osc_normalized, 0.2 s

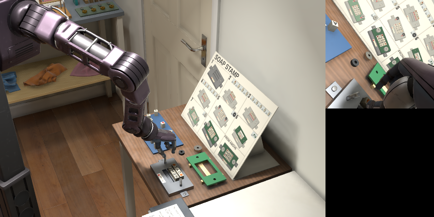R 296 -446 75, 3 -20 -98, 93 -35 10, 13, tips 13 22 104, 13 58 106, 6 37 56, -9 35 49, -18 34 44. Base. Camera -658 -1270 1140, 61 54 -57, 65 -76 -3

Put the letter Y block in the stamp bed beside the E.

[0.186, 0.223, 0.006, 0.032, 0.044, 0.224, 0.69, 0.000, 0.000, 0.000, 0.000, 0.000, 0.000, 0.000, -0.002, 0.007, 0.000, 0.000, 0.000, 0.005, -0.001, 0.015, 0.000, 0.000, 0.000]
